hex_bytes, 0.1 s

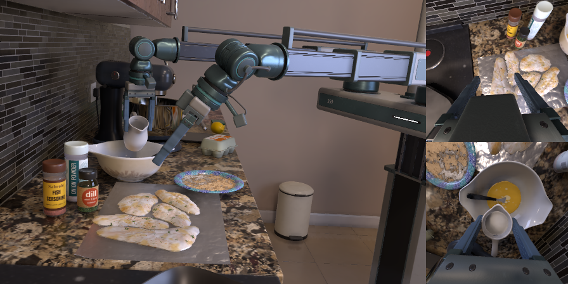R -211 262 1253, -3 100 8, -91 1 -42, 63. L -86 223 824, -56 83 4, 6 0 100, 80. Camera 419, 2 23 97, 100 -7 0

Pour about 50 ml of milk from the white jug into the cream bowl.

800800800800800800577800800800800800800000
